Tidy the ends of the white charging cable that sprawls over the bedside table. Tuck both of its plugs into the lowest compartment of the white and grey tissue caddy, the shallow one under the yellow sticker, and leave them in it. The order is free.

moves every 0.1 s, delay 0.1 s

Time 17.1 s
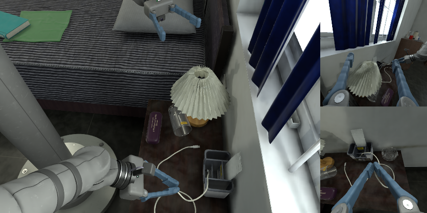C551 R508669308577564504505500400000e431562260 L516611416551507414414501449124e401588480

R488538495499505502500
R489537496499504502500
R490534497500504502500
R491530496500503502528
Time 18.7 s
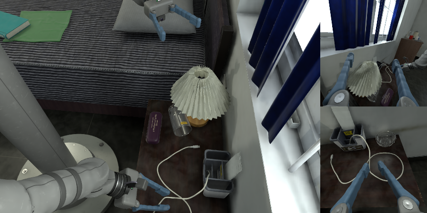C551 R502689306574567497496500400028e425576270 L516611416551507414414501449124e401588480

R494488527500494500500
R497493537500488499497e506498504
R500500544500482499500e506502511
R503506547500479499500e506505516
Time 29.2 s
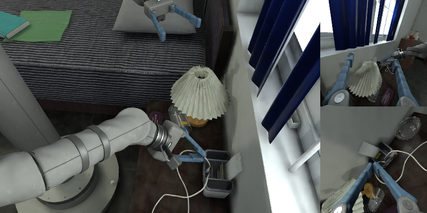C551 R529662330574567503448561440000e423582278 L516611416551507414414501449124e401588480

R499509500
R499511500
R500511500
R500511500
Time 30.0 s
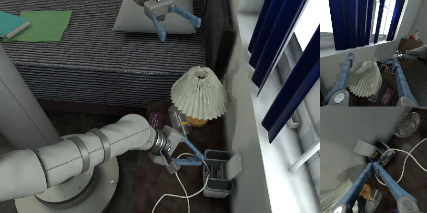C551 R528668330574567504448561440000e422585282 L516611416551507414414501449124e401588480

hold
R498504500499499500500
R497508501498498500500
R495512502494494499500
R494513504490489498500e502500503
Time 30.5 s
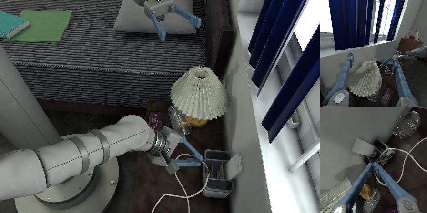C551 R528670330574567504449560438000e422585283 L516611416551507414414501449124e401588480

R493514505486485498500
R493513505485484497500
R493513506484483498500
R493514505484484498500
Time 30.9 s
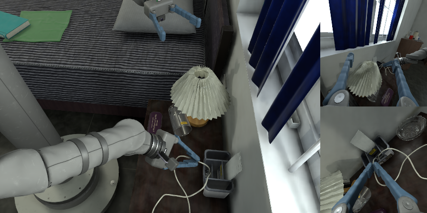C551 R525674332575565506462551423000e422585284 L516611416551507414414501449124e401588480

R495515506484483498500
R495516506485484497500
R495517505485483497500
R496518505485484498500
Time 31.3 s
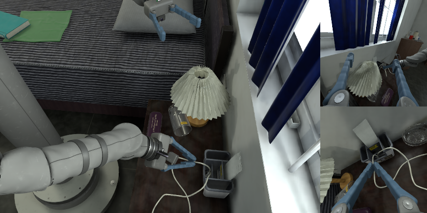C551 R524679334576564508480536409000e423586287 L516611416551507414414501449124e401588480

R497519506484483498500
R498519506484484498500
R498520505484483498500
R498520505485484498500
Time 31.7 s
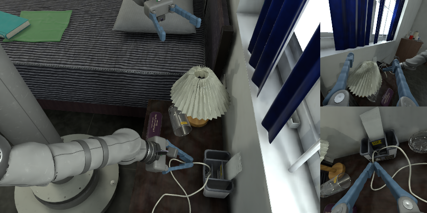C551 R523686336576564511499518402000e423587292 L516611416551507414414501449124e401588480

R499518505486485498500
R499516504488487498528
R499510503492492499500
hold
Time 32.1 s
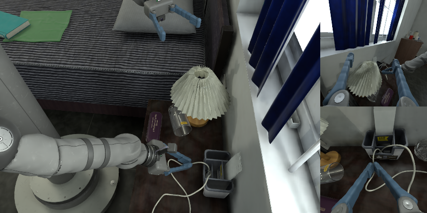C551 R522692337575564514516503401000e424588300 L516611416551507414414501449124e401588480

R500502500498499500500
R500501500
hold
hold
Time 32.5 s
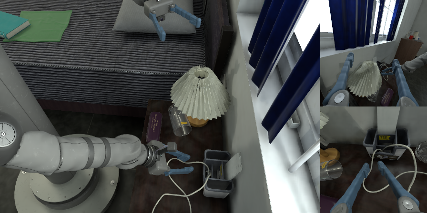C551 R522692337575564514518500402028e424588302 L516611416551507414414501449124e401588480

hold
hold
hold
hold
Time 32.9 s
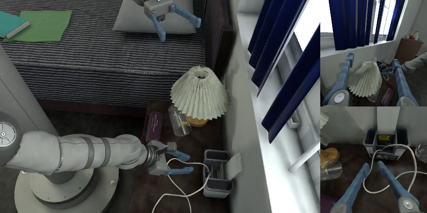C551 R522693337575564514518500402028e424588302 L516611416551507414414501449124e401588480

hold
R499492500e503496484
R496483499500500499503e504492468
R492468498
R488456497500500500522
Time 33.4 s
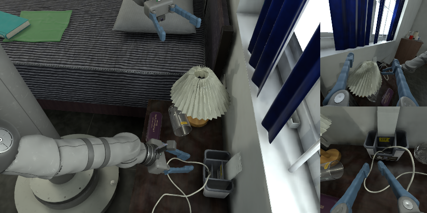C551 R522689337576564514518500402028e425587298 L516611416551507414414501449124e401588480

R486447498
R486442497501500501520e508470444
R487441498e509468451
R489443498500500500510e508468458
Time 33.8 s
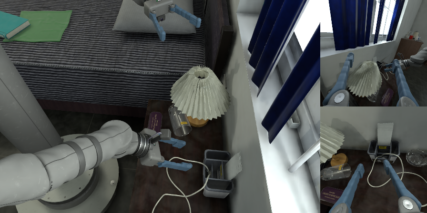C551 R517672336576564513518500402066e426580278 L516611416551507414414501449124e401588480

R491452499500499500500e506475469
R494464499e504481478
R497479499
R499490500
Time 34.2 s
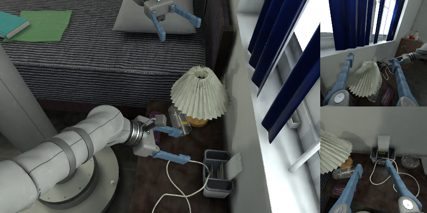C551 R514656336575564514518500402075e429570266 L516611416551507414414501449124e401588480

hold
hold
hold
hold
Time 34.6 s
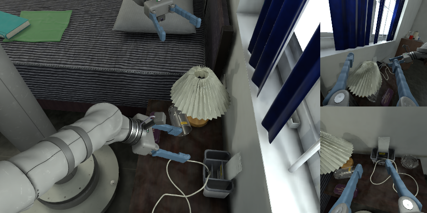C551 R514655336575564514518500402075e429569265 L516611416551507414414501449124e401588480

hold
hold
hold
hold
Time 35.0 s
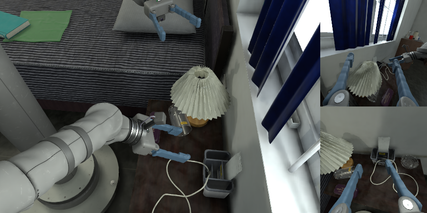C551 R514655336575564514518500402075e429569265 L516611416551507414414501449124e401588480

hold
hold
hold
hold
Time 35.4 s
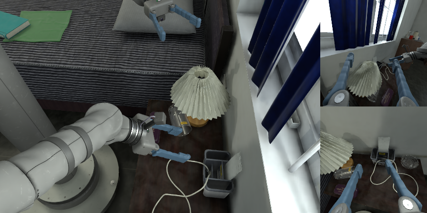C551 R514655336575564514518500402075e429569265 L516611416551507414414501449124e401588480

done
